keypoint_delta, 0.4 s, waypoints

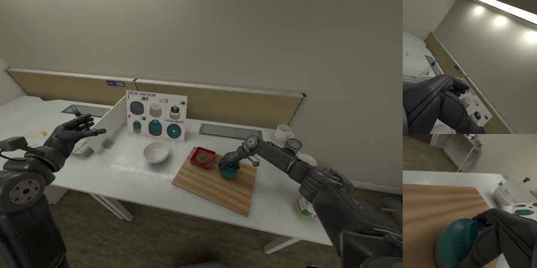R 149 664 425, 0 100 0, -100 0 -2, 81, tips 12 -11 103, 18 88 105, 3 86 105, -10 82 102, -23 80 90. L -299 260 310, 65 11 75, 75 -4 -65, 81, tips 13 10 103, 18 -89 104, 3 -89 105, -11 -90 102, -24 -88 86. Base. Camera 719, 0 69 72, 100 0 0

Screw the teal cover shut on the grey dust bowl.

R500516498483500460518500541t502544502i499476504m501486500r500495500l500500500 L499500499501499500501499500 B500500500
